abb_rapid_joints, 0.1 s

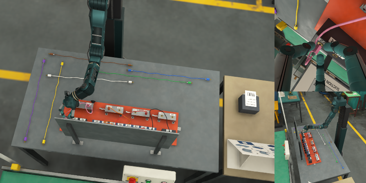R joints 3 20 79 -56 -66 -73, 630 -135 98, 61 -20 -77, 3 97 -23, 23, tips 0 -21 153, 15 9 151, -19 11 153. Torso joints 775. Base. Camera 1169 254 1927, -39 1 -92, -12 99 6
MoveAbsJ [2.7,20.0,79.3,-55.9,-66.3,-72.9], vmax, fine, tool0;
g_MoveTo 23.4;
Set_thumb [0.0,-21.2,152.8];
Set_index [14.9,8.6,151.2];
Set_middle [-18.7,10.8,152.7];
Set_torso [775.3];
Set_base [0.0,0.0,0.0];

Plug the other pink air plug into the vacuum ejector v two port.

MoveAbsJ [2.8,20.8,79.0,-55.2,-67.1,-74.0], vmax, fine, tool0;
g_MoveTo 27.0;
Set_thumb [0.0,-20.9,152.8];
Set_index [20.9,12.6,153.2];
Set_middle [-18.9,10.6,152.5];
